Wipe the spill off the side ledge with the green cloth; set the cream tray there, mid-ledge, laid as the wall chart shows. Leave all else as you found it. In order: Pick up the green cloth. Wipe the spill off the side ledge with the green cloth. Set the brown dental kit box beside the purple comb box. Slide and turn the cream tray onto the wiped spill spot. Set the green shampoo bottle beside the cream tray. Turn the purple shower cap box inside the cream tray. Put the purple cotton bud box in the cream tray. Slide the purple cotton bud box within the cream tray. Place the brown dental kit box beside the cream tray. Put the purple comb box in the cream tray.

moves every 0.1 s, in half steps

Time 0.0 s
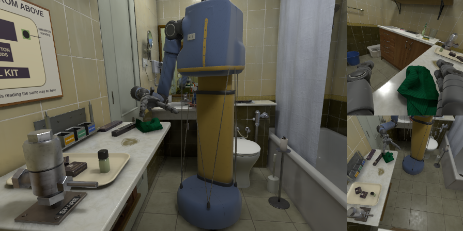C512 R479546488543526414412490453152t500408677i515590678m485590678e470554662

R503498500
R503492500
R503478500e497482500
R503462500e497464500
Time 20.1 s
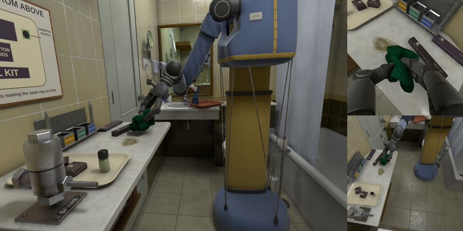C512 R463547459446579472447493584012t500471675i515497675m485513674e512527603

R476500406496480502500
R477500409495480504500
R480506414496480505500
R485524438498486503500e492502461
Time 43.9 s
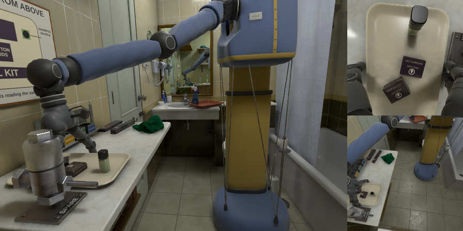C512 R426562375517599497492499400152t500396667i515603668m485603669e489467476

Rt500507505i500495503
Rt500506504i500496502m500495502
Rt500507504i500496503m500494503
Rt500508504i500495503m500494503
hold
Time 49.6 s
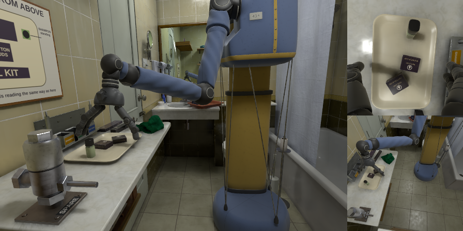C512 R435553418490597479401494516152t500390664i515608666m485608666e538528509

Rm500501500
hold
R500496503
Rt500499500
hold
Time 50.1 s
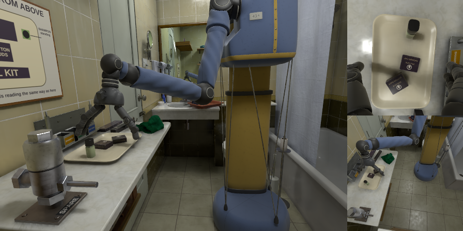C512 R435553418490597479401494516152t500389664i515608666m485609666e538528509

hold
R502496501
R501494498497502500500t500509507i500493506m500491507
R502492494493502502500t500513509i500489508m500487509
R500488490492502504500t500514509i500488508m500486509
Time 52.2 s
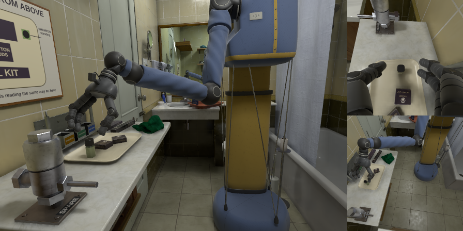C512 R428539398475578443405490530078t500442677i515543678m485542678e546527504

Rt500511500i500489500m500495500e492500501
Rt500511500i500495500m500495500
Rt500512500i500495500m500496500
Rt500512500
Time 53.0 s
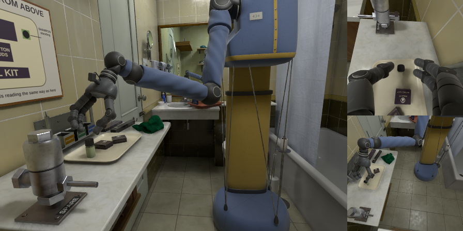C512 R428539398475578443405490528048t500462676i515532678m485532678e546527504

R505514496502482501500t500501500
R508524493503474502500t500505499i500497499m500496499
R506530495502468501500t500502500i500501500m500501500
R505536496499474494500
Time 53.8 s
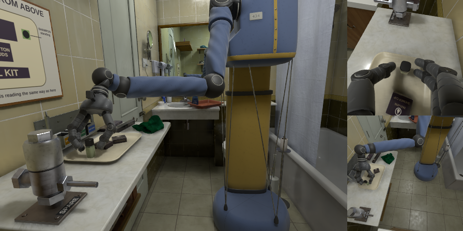C512 R429553396498579438400500502046t500465676i515533678m485534678e546516486

R503500502500500497500
hold
hold
Rt500504500i500496500m500496500
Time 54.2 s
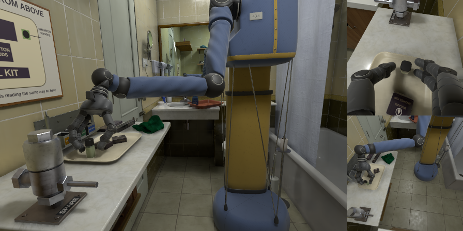C512 R429553396499579438400500502046t500465676i515533678m485534678e546515485

Rt500512500i500488500m500488500
hold
Rt500512500i500488500m500488500
Rt500502499i500498499m500498499
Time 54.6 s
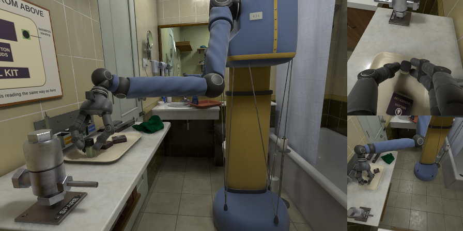C512 R429553396499579438400500502021t500478676i515521678m485521678e546515485

Rt500505499i500496499m500496499
Rt500507497i500495498m500494498
hold
R500492503
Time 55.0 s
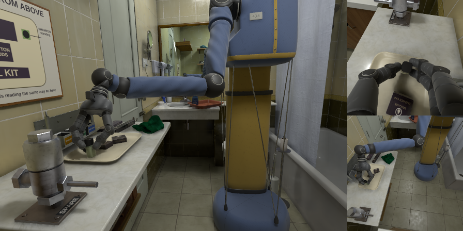C512 R429553396499579438400500502017t500480675i515518677m485520678e546515485

R501482506
R502468514499502502500t500505499m500494498
R504458544499506504500
R504456576502510507500
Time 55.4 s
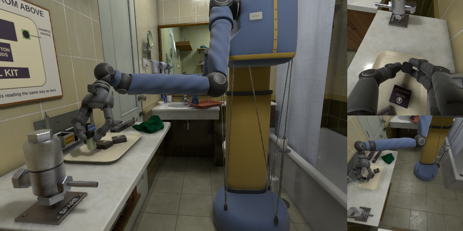C512 R429547402495579438400498506017t500480676i515518677m485521678e549514483

R506466598503512510500
R502478610503512510500
R501494614502512507500
R498504614504512505500e516510512
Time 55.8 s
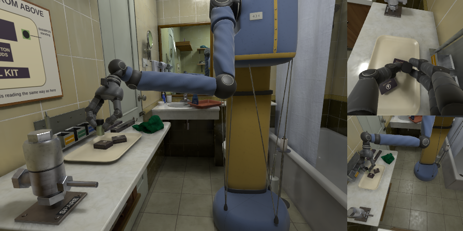C512 R429543426484579440401492515017t500480676i515518677m485521678e559517484

R497510609503510502500
R497512599504508501500
R500510573
R501506548
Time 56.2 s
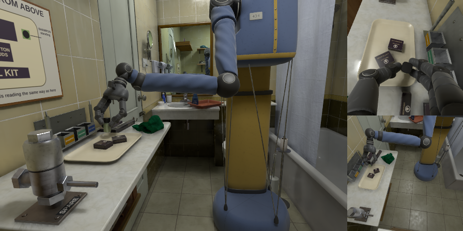C512 R427546444481579442402490519017t500480676i515518677m485521678e562515481

R502500524
R501498508
hold
hold
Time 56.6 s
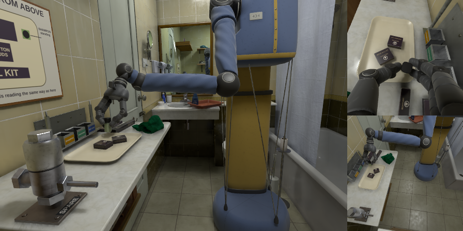C512 R427547445481580443402490519017t500480676i515518677m485521678e562515480

R503502502500500497500
R502510501498498493500
R502518501496498492500
R502520501496498492500
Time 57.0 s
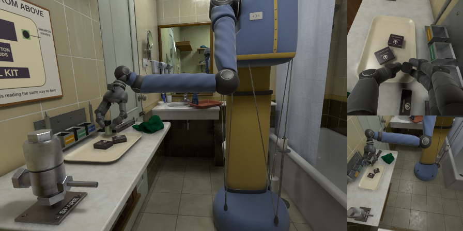C512 R427550445485579441402495518017t500480676i515518677m485521678e560512477

R503518502496496492500
R502512504498496493500
R502504501498498496500
hold
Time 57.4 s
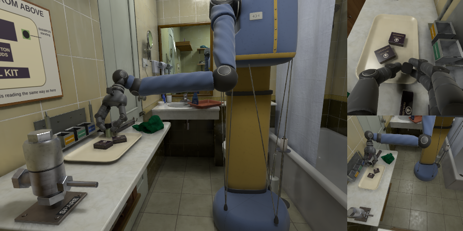C512 R427553445490579439401500516016t500480676i515517677m485520677e557507473

hold
hold
Rt500503499i500499500m500497499
R503494502t500499500i500501500m500499500
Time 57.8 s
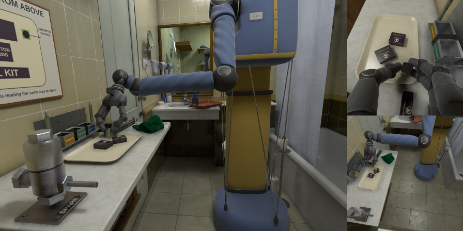C512 R427553445490579439401500516016t500480676i515517677m485521677e557508473

R503492502t500498500i500502500m500502500
Rt500497500i500503500m500503500
Rt500496500i500504500m500504500
R500494503t500492500i500509500m500508500
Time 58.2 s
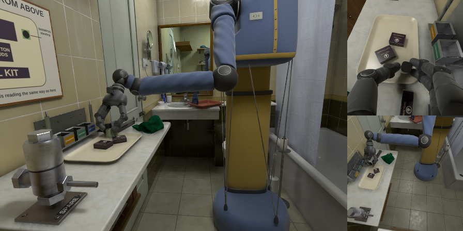C512 R427553445490579439401500516024t500476676i515521677m485524678e557507473

R500488503t500491501i500510501m500508501
R502480501i500509501m500506500
R503466500t500496500
R503456502t500498500
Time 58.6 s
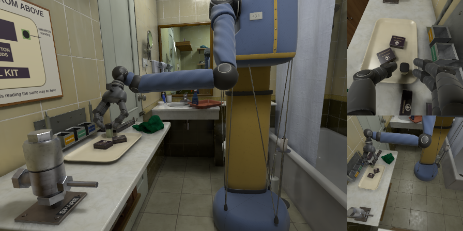C512 R427548445490579439401500516040t500468677i515530678m485531678e557505471

R503462502m500501500
R502474501t500499500e486492495
R502486501
hold
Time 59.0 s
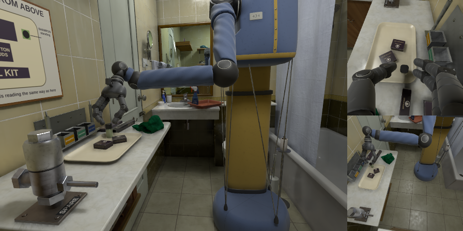C512 R427544445490579439401500516041t500467676i515531678m485531678e556502467

R503496502
Ri500501500
Rt500496500i500505500m500505500
R499494494500504503500t500487500i500514500m500513500
R498494483502506507500t500487500m500513500
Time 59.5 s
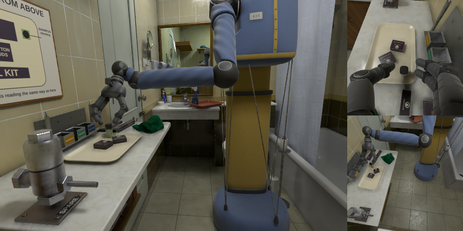C512 R427543444488579440402499518056t500460677i515538678m485538678e556503468

R501496473504508508500i500510500m500510500
R501496466503510510500
R504498462501510511500
R507502458501510511500
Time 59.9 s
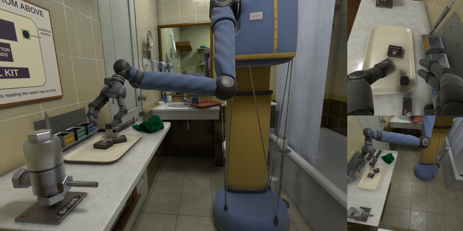C512 R427543436478580444403491525069t500454676i515545678m485545678e560519486

R511506453503510510500
R513508450501508508500
R513510447502506507500e464548609
R513516440505506506500e444536606
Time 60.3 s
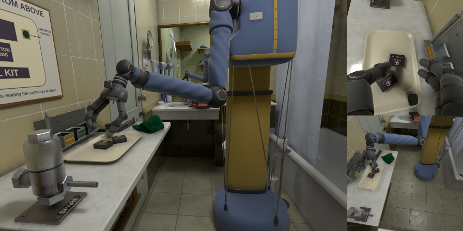C512 R429546424471581449406485530069t500454676i515545678m485545678e556533512

R513520440508506506500e427524598
R508516456506506505500e436512567
R507508475505504504500e460502532
Re483498509
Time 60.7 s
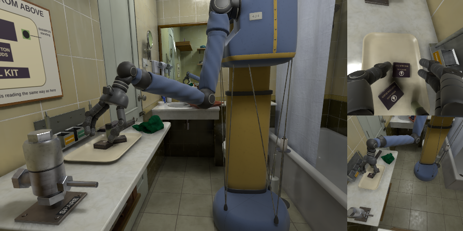C512 R431550416467583455407481532069t500454676i515545678m485545678e543537528

hold
hold
R502496501
hold
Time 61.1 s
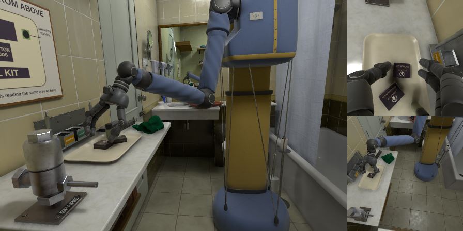C512 R431550416467583455407481532069t500454676i515545678m485545678e543537529

hold
hold
R500496500
hold
hold
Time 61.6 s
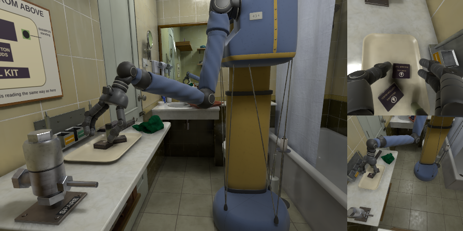C512 R430550416467583455407481532069t500454676i515545678m485545678e543537529

R503498502
R503504502500498497500
R503512502502498494500
R504520501502498491500
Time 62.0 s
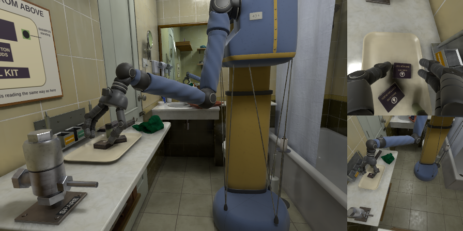C512 R431552416469584455407483531069t500454676i515545678m485545678e544536526

R504528501503498490500
R504526501505498491500
R504516501503500492500
R503508502
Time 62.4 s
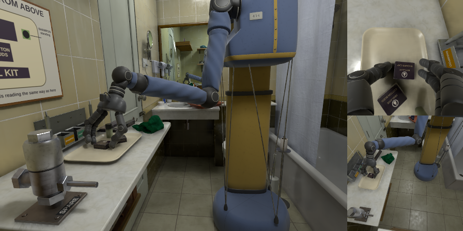C512 R431557416476587456405490530068t500455676i515545678m485545678e547534519

hold
Rt500498501
Rt500497501
Rt500503501i500496500m500496500
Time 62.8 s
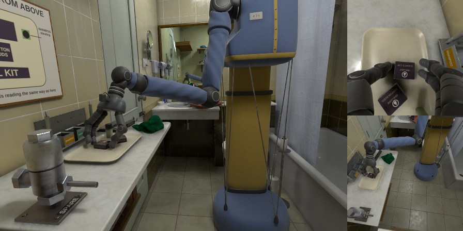C512 R431557416477587456405490530068t500455676i515545678m485545678e547534518

R503502502t500509500i500489500m500489500
R503500502t500503500i500498500m500498500
R500500503t500505500i500498500m500498500
Rt500505500i500498500m500498500
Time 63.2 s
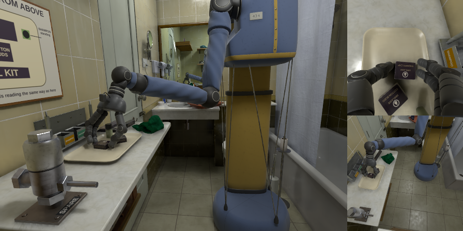C512 R431557415477587456405490530059t500459676i515540678m485540678e547534518

hold
hold
Rt500504500i500497500m500497500
Rt500504500
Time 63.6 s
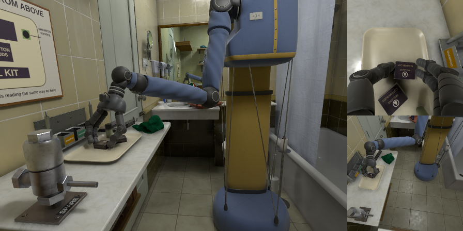C512 R431557416477587456405490530051t500463676i515536678m485536678e547534518

Rt500504500i500497500m500497500
R500496503t500504499
R503486502502496504500t500504499i500498499m500497499
R506470502502492504500t500504499i500498499m500496499
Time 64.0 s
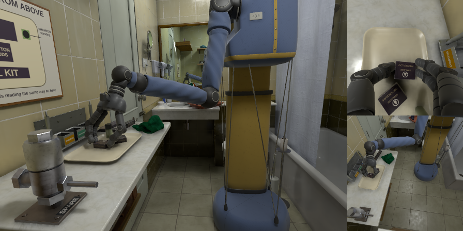C512 R432556416477587456405489528048t500465676i515534678m485536678e547534518

R514450498505482506500i500498500
R524440495505472509500
R531446496505466509500
R534460498505464509500
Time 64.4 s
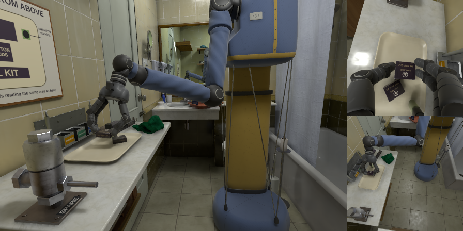C512 R436545415480587455402482507047t500465676i515532678m485536678e551531509

R533472500504464508500
R532484502501464506500
R526492499500464507500
R520498497498464509500
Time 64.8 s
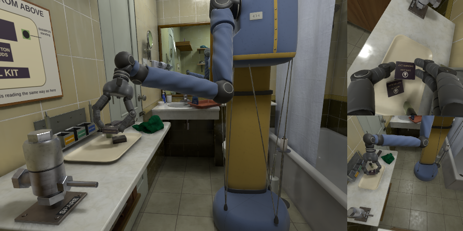C512 R442543414488586451405475481047t500465676i515532678m485536678e560525495

R512502497495464509500
R505502494494464511500e496458439
R499504492493466512500
R495504494493466512500
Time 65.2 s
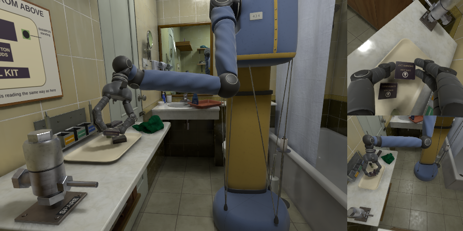C512 R443544413493583445414467461047t500465676i515532678m485536678e562516482

R495506491497466510500
R491504488500464510500
R491506488507464508500
R493504487509464505500
